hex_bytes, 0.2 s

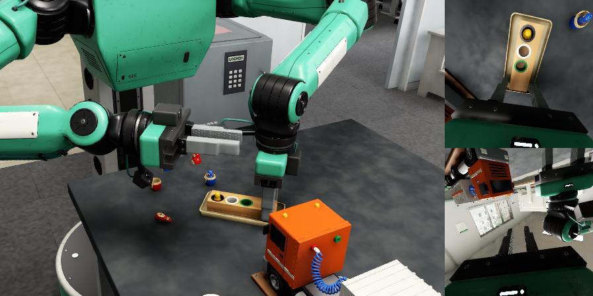R 25 312 602, 99 -1 -16, 16 0 99, 23. L 103 490 704, 1 100 0, 23 0 97, 47. Camera 517, 2 47 88, 100 -4 0

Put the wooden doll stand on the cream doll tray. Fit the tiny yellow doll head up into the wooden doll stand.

800800800800800800CAA7FF8067AF800800800929
